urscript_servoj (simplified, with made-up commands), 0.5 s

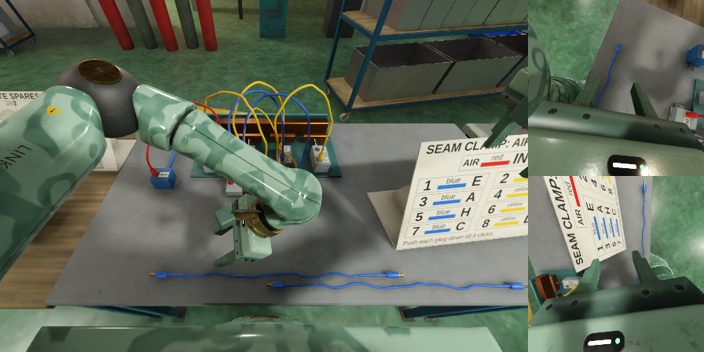R joints 122 75 -95 124 159 -151 11, 349 -393 344, 3 -26 -97, -99 -14 1, 56. L joints 98 -2 -115 108 152 -129 73, 271 90 150, -11 67 -73, 99 15 -1, 56. Torso joints 391. Base. Head 0 52. Camera 124 0 572, 62 0 -78, 0 -100 0
right: servoj([2.1275, 1.3150, -1.6580, 2.1664, 2.7765, -2.6358, 0.1990])
right: rq_move(126)
left: servoj([1.7100, -0.0400, -2.0122, 1.8918, 2.6532, -2.2524, 1.2797])
left: rq_move(125)
set_torso([0.391])
set_base([0.000, 0.000, 0.0000])
set_head([0.0012, 0.9007])

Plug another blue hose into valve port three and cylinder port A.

right: servoj([2.1253, 1.3206, -1.6558, 2.1666, 2.7740, -2.6356, 0.1936])
left: servoj([1.7125, -0.0449, -2.0119, 1.8876, 2.6579, -2.2531, 1.2794])
set_base([-0.006, -0.018, -0.0207])
set_head([0.0001, 0.9003])
